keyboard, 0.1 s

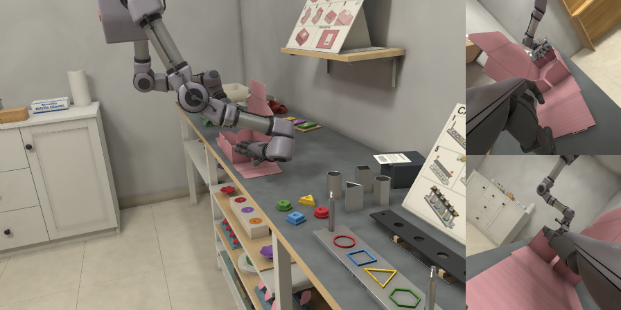R 27 519 1337, -21 86 47, -39 -52 76, 29, tips 56 104 74, 30 143 97, 5 153 102, -20 145 98, -44 122 85. L -50 470 1723, 17 98 -12, -44 18 88, 28, tips 16 -16 109, 23 -75 110, 5 -44 74, -11 -40 66, -27 -38 59. Base. Camera 1318, -3 33 94, 100 8 0

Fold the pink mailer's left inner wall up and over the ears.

R> x3 L> f9 w3 q1 j2
